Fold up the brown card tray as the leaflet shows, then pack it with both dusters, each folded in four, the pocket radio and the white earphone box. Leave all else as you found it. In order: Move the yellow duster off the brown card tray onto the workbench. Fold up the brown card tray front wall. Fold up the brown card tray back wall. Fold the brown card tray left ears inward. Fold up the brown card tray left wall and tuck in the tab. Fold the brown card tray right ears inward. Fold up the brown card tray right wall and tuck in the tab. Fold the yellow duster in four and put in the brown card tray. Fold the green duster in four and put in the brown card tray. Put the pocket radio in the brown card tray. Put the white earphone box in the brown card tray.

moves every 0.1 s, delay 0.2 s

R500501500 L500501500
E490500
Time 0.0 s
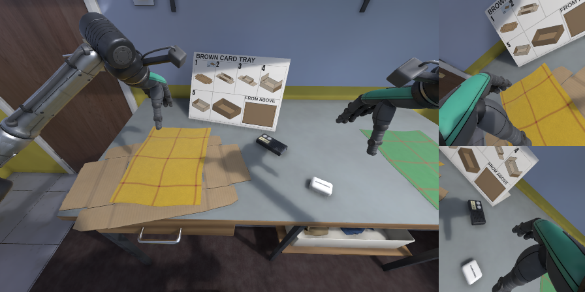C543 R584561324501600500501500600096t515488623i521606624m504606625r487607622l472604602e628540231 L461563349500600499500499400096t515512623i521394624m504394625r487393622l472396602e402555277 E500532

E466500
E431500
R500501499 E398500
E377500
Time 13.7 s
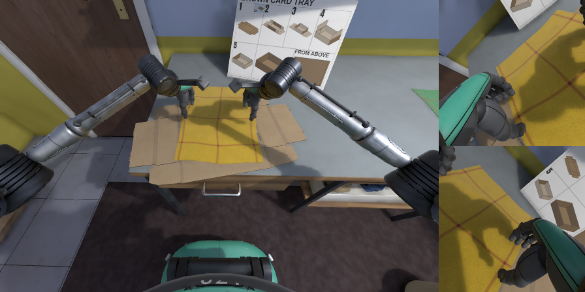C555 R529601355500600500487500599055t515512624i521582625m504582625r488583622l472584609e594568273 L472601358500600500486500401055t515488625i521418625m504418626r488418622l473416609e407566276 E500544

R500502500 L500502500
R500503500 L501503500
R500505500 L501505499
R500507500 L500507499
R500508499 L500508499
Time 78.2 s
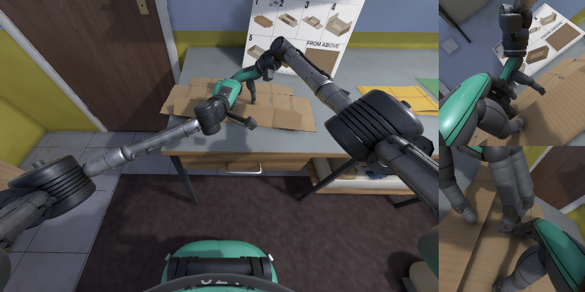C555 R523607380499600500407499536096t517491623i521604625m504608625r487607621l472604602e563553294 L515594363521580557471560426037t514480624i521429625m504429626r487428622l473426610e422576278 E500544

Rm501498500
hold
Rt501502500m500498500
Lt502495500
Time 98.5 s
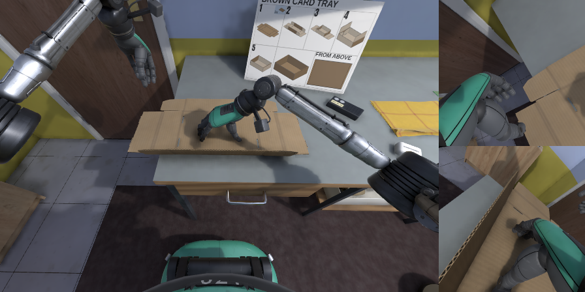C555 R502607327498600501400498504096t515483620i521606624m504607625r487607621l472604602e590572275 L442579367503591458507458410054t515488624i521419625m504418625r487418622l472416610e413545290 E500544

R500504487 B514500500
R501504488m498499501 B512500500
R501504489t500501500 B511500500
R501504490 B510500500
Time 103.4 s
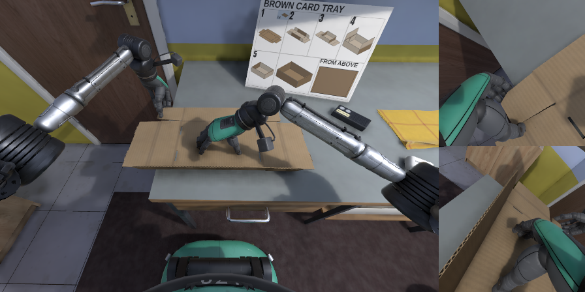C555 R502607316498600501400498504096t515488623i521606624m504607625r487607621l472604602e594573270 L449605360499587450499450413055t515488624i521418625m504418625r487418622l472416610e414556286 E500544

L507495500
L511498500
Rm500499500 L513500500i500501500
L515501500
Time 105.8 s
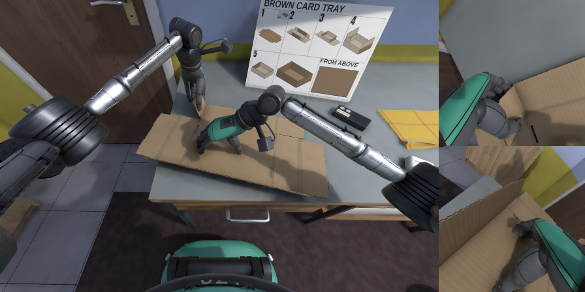C556 R502607316498600501400498505096t514488623i521606624m504607625r487607621l472604602e594572269 L485598358499586450499450414045t515482624i519420625m504424625r487424622l472422610e436554293 E500544

Rt499507502 L517497497t501475495i501509499m500505499r500502500l500502500
L516497496t502468490i501518497m500508498
L513497495i501518497m500508498l500502500
Rt499507502 L511496494t500491497i501514498m500505499r500501500
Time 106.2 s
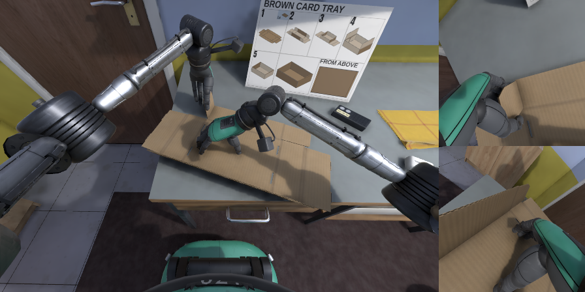C555 R502607316498600501400498504096t514489623i521606624m504607626r487607621l472604602e594573270 L492596357499587450499450413028t517467622i519420625m504427624r487426622l472423610e440552294 E500544

L508496495t497505502i501510499m500501501
L506497497t496511504i502508500m500498502
Lt496513504i502506500m500497502
Lt496512503i502505500m500497501
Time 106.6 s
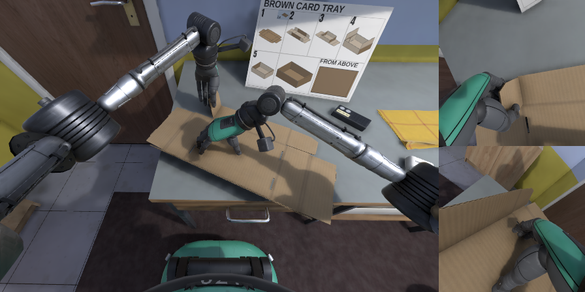C555 R502607316499600501400498505096t516488623i521606624m504606625r487607621l472604602e594572270 L495595356499587450499450413014t520458620i519424625m504433624r487427622l472425610e441552294 E500544

L501500499t497509502i501503499m500497500
Rt498506501 Lt498507501
Lt498503501i501502500r500503500l500503500
Lt498504500m500499500r500500499l500500499
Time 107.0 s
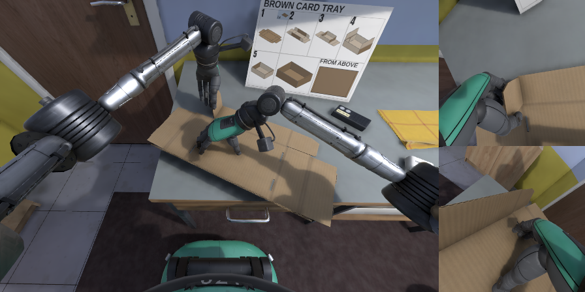C555 R502607316498600501400498505096t516489623i521606624m504606625r487607621l472604602e594573270 L496594355499587450499450413030t517472623i520424625m504429625r487427622l472425610e441552294 E500544

Rt497506501m501500499 Lt499497500m500502500r500506500l500506500
Lt500503500m500499500r500498500l500498500
Lt500504501i500503500
hold
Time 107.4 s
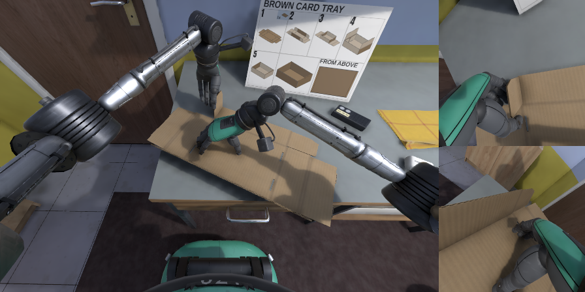C555 R502607316499600501400499504096t515489623i521606624m504606625r487607621l472604602e594573270 L496594355499587450498450413032t515474624i521425626m504429625r487430622l472428609e441552294 E500544

Rm499500500 Li500504499
Rt498507502m499500501
hold
hold
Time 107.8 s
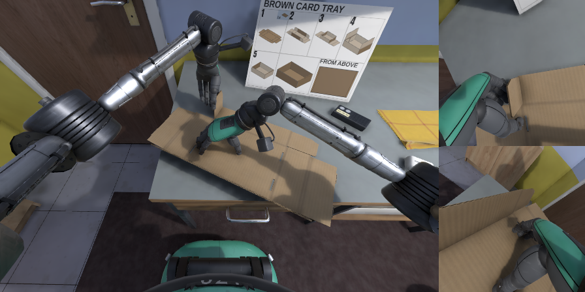C555 R502607316499600501400499505096t515489623i521606624m504606625r487607621l472604602e594573270 L496594355499587450498450413036t515478625i521427625m504428625r487427622l472425609e441552294 E500544

Rt498506501
Rt498505500
Li500501500
Rt498504500
hold
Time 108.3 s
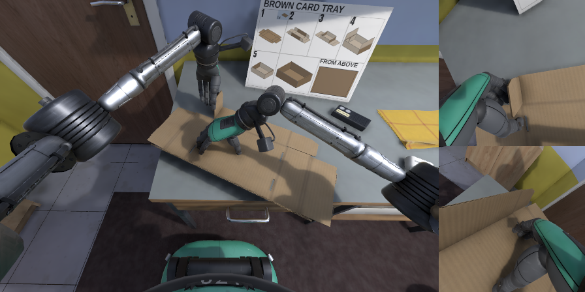C555 R502607316499600501400498504096t515488623i521606624m504606625r487607621l472604602e594573270 L496594355499587450498450413036t515478625i521428625m504428625r487426622l472425609e441552294 E500544

Li501500501
hold
Rt499504501
hold
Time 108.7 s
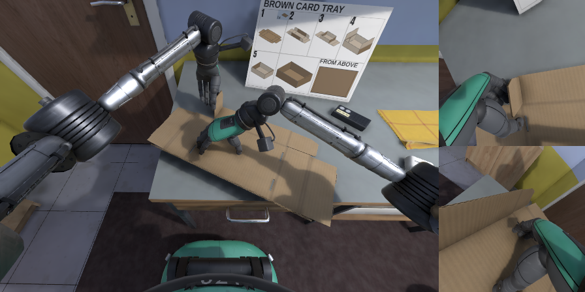C555 R503607316499600501400499504096t515489622i521606624m504606625r487607621l472604602e594573270 L496594355499587450498450413036t515479625i521428626m504428625r487426622l472425609e441552294 E500544

hold
Li500500499
Li499500499
hold
Rm500501499
hold
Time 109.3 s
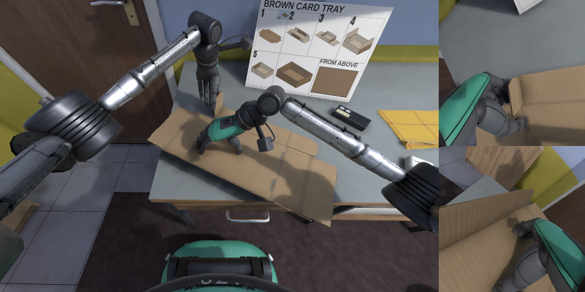C555 R502607316498600501400498504096t515488622i521606624m504606625r487607621l472604602e594573270 L496594355499587450498450413036t515479625i521427625m504428625r487426622l472425609e441552294 E500544

hold
hold
Rt499504501m500500501
hold
Li501501500
Rm500499500
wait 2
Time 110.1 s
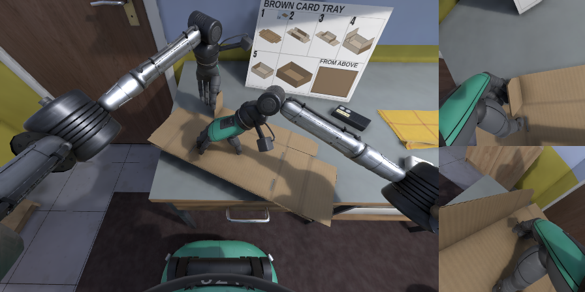C555 R502607316499600501400499504096t515488623i521606624m504607625r487607621l472604602e594573270 L496594355499587450498450413036t515479625i521427625m504428625r487426622l472425609e441552294 E500544

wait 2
Li500500501
hold
L499501500
L497501501i500501500
L494502502
L492502503
L489502504i500501499
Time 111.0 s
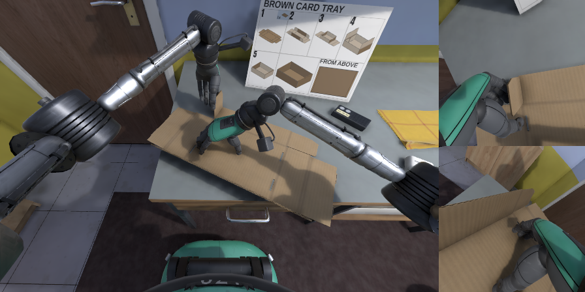C555 R502607316499600501400499504096t515489623i521606624m504607625r487607621l472604602e594573270 L495594356499587450498450413036t515479625i521427626m504428625r487426622l472425609e440552294 E500544

L486502506
L483502507t500501499i500500499m500499500l500499500
L482502508t500501500i500499500
L482501509t500502499i500498500m500498500r500498500l500498500
